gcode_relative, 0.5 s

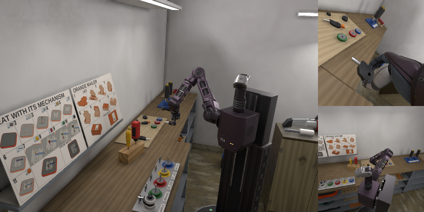R 101 -482 134, 0 0 -100, -80 -60 0, 33, tips 12 16 104, 20 61 105, 5 61 105, -8 36 47, -18 35 42. Base. Camera 1259 731 817, -61 -73 -32, -78 63 4

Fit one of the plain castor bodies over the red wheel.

G91 G1 X-0.1 Y-0.1 Z-0.1 A0.0 B0.0 C0.0 S18.0
M100 (base) 94.7 83.7 -0.2
